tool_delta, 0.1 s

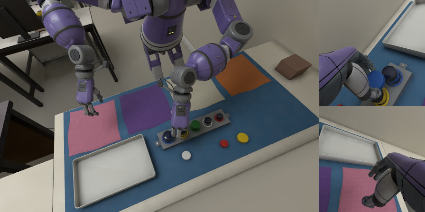R -320 535 351, 1 100 0, -19 0 -98, 50, tips 15 14 125, 24 79 126, 6 79 126, -10 40 66. L 22 576 254, 0 100 1, 10 -1 100, 41, tips 15 -19 124, 24 -75 125, 7 -74 125, -10 -43 56. Base. Camera 674, -7 84 53, 100 9 0

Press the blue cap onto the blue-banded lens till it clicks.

R500500500500500500501t500500500i500500500r500500500 L526486504501500502485t503464488i497521495m500518494r500500500 B500500500
